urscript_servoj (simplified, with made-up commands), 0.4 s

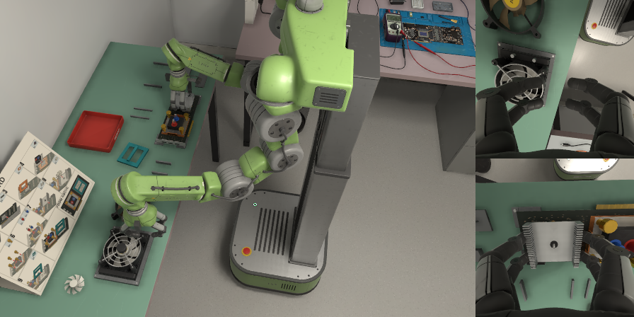R joints 5 -10 47 70 129 136 34, 481 -229 42, 0 0 -100, -1 100 0, 80, tips 19 -49 147, 18 46 147, -18 47 147, -18 -49 146. L joints 30 -12 55 75 106 163 87, 422 392 116, 0 0 -100, -98 -18 0, 34, tips 18 25 131, 18 -25 131, -18 -25 131, -18 25 131. Torso joints 734. Base. Camera 43 892 1295, 11 -57 -82, -98 -18 0
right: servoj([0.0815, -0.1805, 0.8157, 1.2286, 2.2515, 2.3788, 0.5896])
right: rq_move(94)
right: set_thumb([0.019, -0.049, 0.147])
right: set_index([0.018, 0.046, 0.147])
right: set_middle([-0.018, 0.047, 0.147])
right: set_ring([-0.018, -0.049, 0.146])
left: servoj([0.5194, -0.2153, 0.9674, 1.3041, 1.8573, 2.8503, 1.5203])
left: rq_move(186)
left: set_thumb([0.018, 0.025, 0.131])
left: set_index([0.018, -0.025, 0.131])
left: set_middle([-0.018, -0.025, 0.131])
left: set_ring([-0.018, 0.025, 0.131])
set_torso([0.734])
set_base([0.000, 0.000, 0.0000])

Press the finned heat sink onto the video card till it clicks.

right: servoj([0.0785, -0.1770, 0.7842, 1.2405, 2.2758, 2.3370, 0.6212])
right: rq_move(124)
right: set_thumb([0.019, -0.025, 0.144])
right: set_index([0.018, 0.005, 0.137])
right: set_middle([-0.018, 0.005, 0.137])
right: set_ring([-0.018, -0.003, 0.136])
set_base([0.000, 0.000, 0.0001])
